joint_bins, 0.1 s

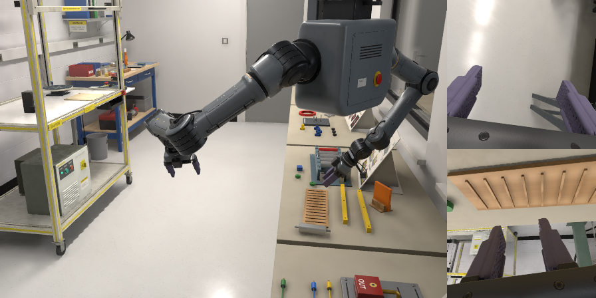R joints -42 66 -37 115 22 -15 27, 217 -315 939, 59 24 -77, -53 84 -14, 43. L joints 37 44 -46 83 -65 -10 -127, 529 214 1042, 19 -50 -85, -80 -58 16, 94. Torso joints 662. Base. Camera -708 1232 1657, 67 -67 -31, -71 -71 0

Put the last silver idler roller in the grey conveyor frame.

127 118 123 132 133 124 117 117 128 128 128 128 128 128 128 255 128 128 128 128
